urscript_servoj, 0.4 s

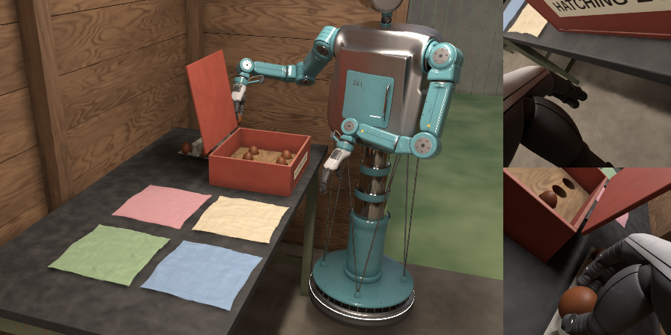R joints -35 37 58 102 82 -78 -53, 229 -565 936, 0 0 -100, 94 33 0, 37, tips 15 19 124, 21 70 125, 4 72 125. L joints 24 9 -82 104 -10 -93 82, 270 -30 796, -10 0 -99, -99 0 10, 96, tips 15 12 123, 21 -106 124, 4 -106 125. Torso joints 379. Base. Camera 1791 937 1618, -68 -62 -39, -68 74 1
servoj([-0.6093, 0.6520, 1.0155, 1.7778, 1.4379, -1.3613, -0.9238]) # right
rq_move(158) # right
set_thumb([0.015, 0.019, 0.124]) # right
set_index([0.021, 0.070, 0.125]) # right
set_middle([0.004, 0.072, 0.125]) # right
servoj([0.4121, 0.1643, -1.4395, 1.8167, -0.1827, -1.6297, 1.4279]) # left
rq_move(0) # left
set_thumb([0.015, 0.012, 0.123]) # left
set_index([0.021, -0.106, 0.124]) # left
set_middle([0.004, -0.106, 0.125]) # left
set_torso([0.379])
set_base([0.000, 0.000, 0.0000])

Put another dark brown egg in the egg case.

servoj([-0.7032, 0.5220, 1.0601, 2.1085, 1.4224, -1.3966, -0.7757]) # right
rq_move(196) # right
set_thumb([0.015, 0.030, 0.122]) # right
set_index([0.021, 0.064, 0.124]) # right
set_middle([0.005, 0.067, 0.124]) # right
